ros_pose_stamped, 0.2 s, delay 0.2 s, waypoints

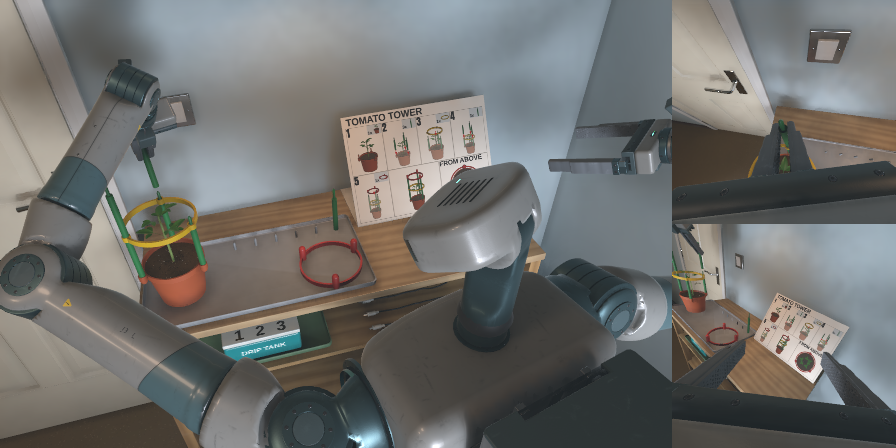R 356 -479 343, 86 34 -37, 39 -92 8, 128. L 783 302 354, 63 5 -77, 9 -100 1, 12. Base. Camera -229 316 881, 71 -32 -63, -44 -89 -5
right_pose: {position: {x: 0.3557, y: -0.4793, z: 0.3432}, orientation: {x: -0.805, y: -0.188, z: -0.556, w: 0.082}}
right_gripper: {position: 0.1280}
left_pose: {position: {x: 0.7833, y: 0.3015, z: 0.3542}, orientation: {x: -0.941, y: -0.043, z: -0.337, w: 0.011}}
left_gripper: {position: 0.0125}
base: {forward: 0.0000, left: 0.0000, turn_left: 0.000}

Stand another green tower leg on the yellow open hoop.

right_pose: {position: {x: 0.3560, y: -0.4792, z: 0.3427}, orientation: {x: -0.805, y: -0.189, z: -0.556, w: 0.082}}
left_pose: {position: {x: 0.7819, y: 0.3018, z: 0.3520}, orientation: {x: -0.941, y: -0.043, z: -0.337, w: 0.011}}
left_gripper: {position: 0.0000}
base: {forward: -0.0001, left: 0.0000, turn_left: 0.000}
